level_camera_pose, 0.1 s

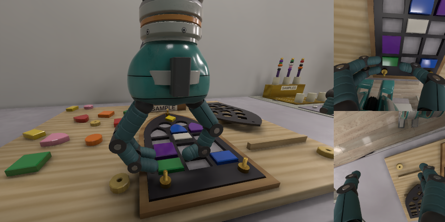R 314 49 165, 0 100 0, -100 0 6, 126, tips 0 -75 146, 12 74 147, -12 74 147. L 3 123 146, 0 100 1, 98 0 21, 35, tips 0 28 130, 12 -24 131, -12 -24 131. Base. Camera 980, 0 31 95, 100 0 0
R579512291500600500400500506126t500500500i500500500m500500500 L501531287500600501598500521035t500500500i500500500m500500500 B500500500

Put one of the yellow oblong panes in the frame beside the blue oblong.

L499526287500600501597500524037t500501500i500498500m500498500
